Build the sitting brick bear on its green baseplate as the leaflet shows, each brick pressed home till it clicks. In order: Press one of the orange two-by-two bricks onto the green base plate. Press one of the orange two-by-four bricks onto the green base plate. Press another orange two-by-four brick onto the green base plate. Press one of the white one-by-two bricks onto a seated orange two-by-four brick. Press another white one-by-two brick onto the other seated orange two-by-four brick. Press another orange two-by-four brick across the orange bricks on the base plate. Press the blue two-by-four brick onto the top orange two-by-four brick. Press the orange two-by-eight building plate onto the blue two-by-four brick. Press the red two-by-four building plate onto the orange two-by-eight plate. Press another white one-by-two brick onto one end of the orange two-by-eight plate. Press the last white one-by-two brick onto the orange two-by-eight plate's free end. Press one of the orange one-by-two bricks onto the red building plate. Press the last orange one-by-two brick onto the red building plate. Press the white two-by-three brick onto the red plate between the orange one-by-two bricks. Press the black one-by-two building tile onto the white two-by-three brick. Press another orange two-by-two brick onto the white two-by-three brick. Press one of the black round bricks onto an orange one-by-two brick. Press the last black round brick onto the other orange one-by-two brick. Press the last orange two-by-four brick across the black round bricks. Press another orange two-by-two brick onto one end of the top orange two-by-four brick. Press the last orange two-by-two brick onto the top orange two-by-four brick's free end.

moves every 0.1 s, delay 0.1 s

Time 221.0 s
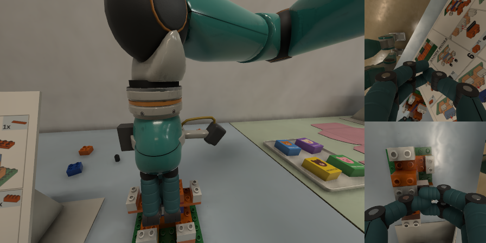C523 R493545284500600495512495401000t500498626i512501628m488501628e554482329 L432516253500600500442500581000t500505644i512497646m488497646e401423195 E462523

R500481500t500491503i500509503m500509503
R500474500t500497502i500502502m500502502
R500472500t500506499i500494499m500494499
R500479500t500514492i500487494m500487494 Lt500499499
R500490500t500518487i500484490m500484490
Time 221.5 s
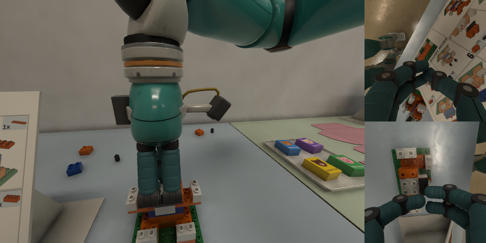C523 R493534284500600495513495401000t500495628i512504630m488504630e554475330 L432515253500600500442500581000t500505644i512497646m488497646e401423195 E462523

R500498500500500499500t500513490i500488492m500488492
Rt500508495i500493496m500493496 Lt500499500
Rt500503499i500497499m500497499
Rt500500501i500499500m500499500
Rt500497502i500502501m500502501
Rt500496502i500503501m500503501
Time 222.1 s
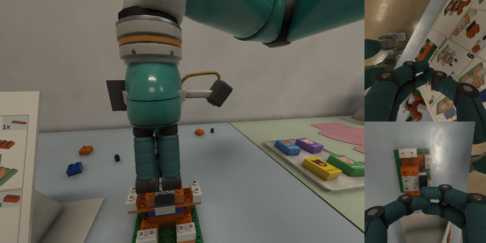C523 R493532284501600495512495401000t500496627i512503630m488503630e553474330 L432515253500600500442500581000t500505644i512497646m488497646e401423195 E462523

hold
Rt500493505i500506504m500506504
Rt500475517i500526517m500526517
Rt500450520i500545520m500545520
Rt500443511i500556511m500556511
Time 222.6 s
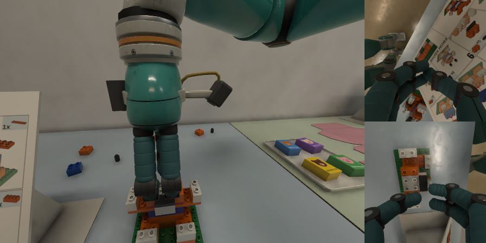C523 R493532284501600495512495401024t500479641i512520643m488520643e553474330 L432515253500600500442500581000t500505644i512497646m488497646e401423195 E462523

Rt500456500i500546500m500546500
hold
Rt500490498
Rt500496499
R500500502t500502500i500498499m500498499
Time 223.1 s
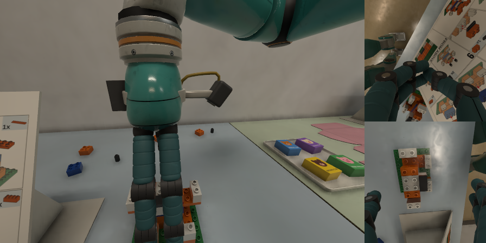C523 R493532284501600495512495401126t500424646i512574647m488574647e553474330 L432515253500600500442500581000t500505644i512497646m488497646e401423195 E462523

R504503514500503500500
R508506528500506500500t500503500i500497500m500497500
R512508540500509500500t500503501
R514508548500512500500t500512503i500491503m500491503e538492498
R515509551500514500500t500504500i500496500m500496500
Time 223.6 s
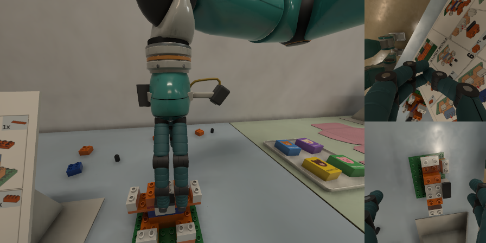C523 R498536300500600495499495400120t500432647i512569648m488569648e567473329 L432516253500600500442500581000t500505644i512497646m488497646e401423195 E462523

R515509551501516500500t500501498
R515510551501517500500t500498498i500500498m500500498
R514510551501518500500t500501499i500498499m500498499
R514510551501519500500t500503499i500497499m500497499
R515509551501519500500t500504500i500496500m500496500
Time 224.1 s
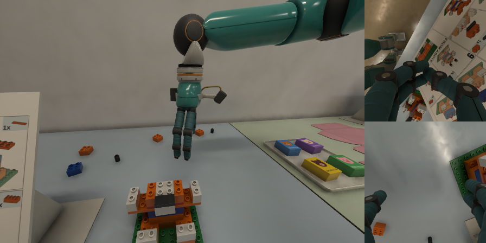C523 R506541328499600495467495406111t500435646i512564647m488564647e580471327 L432516253500600500442500581000t500505644i512497646m488497646e401423195 E462523

R515509552501519500500t500504500i500495500m500495500
R514510551501519500500t500504500i500495500m500495500
R514510551501519500500i500495500m500495500
R515509552501518499500t500505500i500495500m500495500e495502501
R515509552502516499500t500505500i500495500m500495500
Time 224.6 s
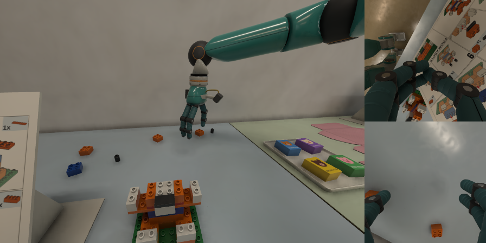C523 R514546354497600496438495421100t500440646i512557647m488557647e582473326 L432516253500600500442500581000t500505644i512497646m488497646e401423195 E462523

R514509551502515500500t500505500i500495500m500495500
R513510547501513500500t500507500i500495500m500495500 Lt500498499
R512509543501510500500t500505500i500495500m500495500
R508513531501506500500t500507500i500495500m500495500
R505517518501503499500t500504500i500492500m500492500
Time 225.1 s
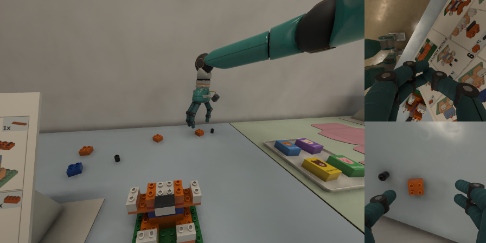C523 R521552380497600497421496439082t500450646i512549646m488549646e573478328 L432516253500600500442500581000t500505644i512497646m488497646e401423195 E462523

R502513507t500508500i500488500m500488500
R500504502501501500500t500508500i500488500m500488500
Rt500508500i500488500m500488500
R500500499t500507500i500495500m500495500
Rt500510500i500495500m500495500
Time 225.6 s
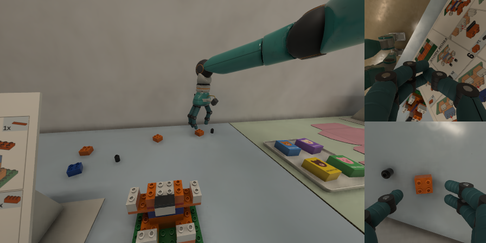C523 R522555382497600498420497440056t500461646i512534647m488534647e571480328 L432516253500600500442500581000t500505644i512497646m488497646e401423195 E462523

Rt500507499i500494499m500494499
Rt500502500i500498500m500498500
Rt500506499i500496499m500496499
Rt500516496i500489498m500489498
Rt500501500i500501500m500501500
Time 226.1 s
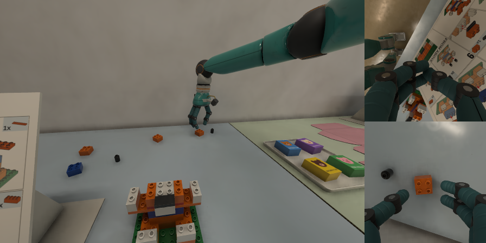C523 R522555382497600498420497440036t500473644i512527645m488527645e571480328 L432516253500600500442500581000t500505644i512497646m488497646e401423195 E462523

Ri500504501m500504501
Rt500492502
R500501500
R500509502500498500500
R500519503500497500500
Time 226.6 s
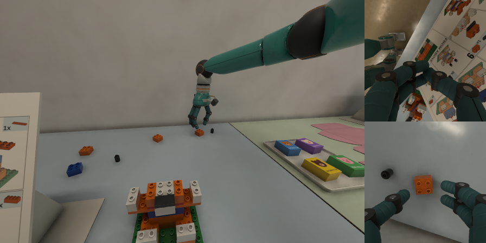C523 R522555382497600498420497440044t500469645i512530646m488530646e571480328 L432516253500600500442500581000t500505644i512497646m488497646e401423195 E462523

R500521502
R500517501
R500510500
hold
hold
